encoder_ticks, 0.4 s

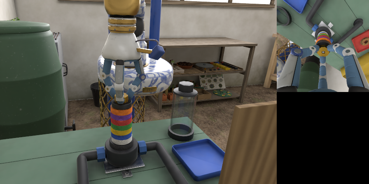R joints 9 28 -10 98 5 55 58, 512 -135 190, -1 0 -100, 20 -98 0, 25, tips 0 -19 146, 18 11 145, -18 10 146. Torso joints 559. Base. Camera 978 -230 386, -89 26 -37, 27 96 3
2152,2365,1940,3163,2105,2671,2706,25,0,-19,146,18,11,145,-18,10,146,559,0,0,2048

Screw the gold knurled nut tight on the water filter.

2048,2376,1806,3163,2180,2678,3237,29,0,16,122,-23,-12,108,24,-14,107,559,0,0,2048
